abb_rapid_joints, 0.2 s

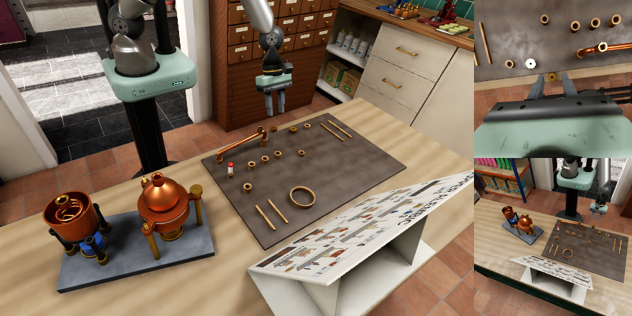R joints -55 38 -15 108 -14 22 59, 479 335 93, 34 -2 -94, -4 -100 0, 35. Torso joints 583. Base. Camera 1053 -181 588, -61 39 -69, 51 86 4
MoveAbsJ [-55.0,37.7,-15.3,108.0,-14.0,22.2,58.7], vmax, fine, tool0;
g_MoveTo 35.4;
Set_torso [582.5];
Set_base [0.0,0.0,0.0];

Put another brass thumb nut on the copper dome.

MoveAbsJ [-55.6,42.1,-15.4,108.2,-14.4,17.2,59.1], vmax, fine, tool0;
